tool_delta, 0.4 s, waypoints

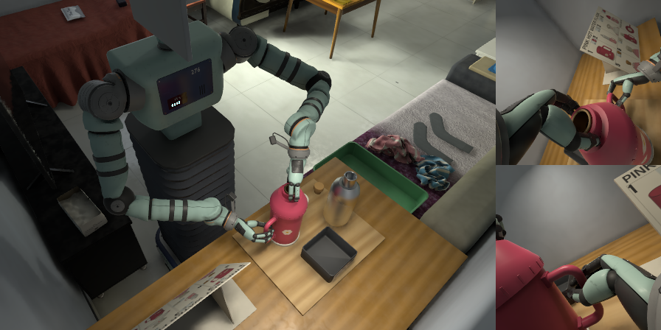R 91 992 589, 93 26 26, 27 0 -96, 5, tips 13 30 105, 18 47 105, 3 48 105. L 151 859 651, 0 100 1, 0 -1 100, 47, tips 18 -9 105, 18 -69 105, 2 -67 105. Base. Camera 1924, 1 75 66, 100 -2 0

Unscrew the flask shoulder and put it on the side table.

R500501499500500500499t500501500i500500500m500499500 L501500503501501403486t499464490i499524495m501512497 B500499500
